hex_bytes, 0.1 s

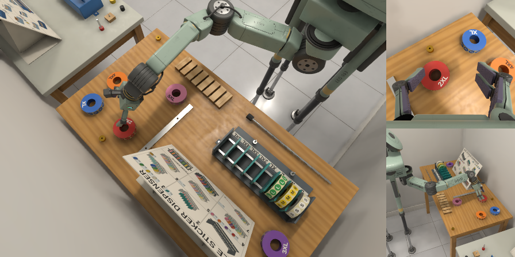R -310 806 368, -58 81 -5, -16 -5 99, 106. Base. Camera 904, -3 94 34, 100 3 0

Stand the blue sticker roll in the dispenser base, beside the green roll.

8AC8A78B77E284584D1D1800800800
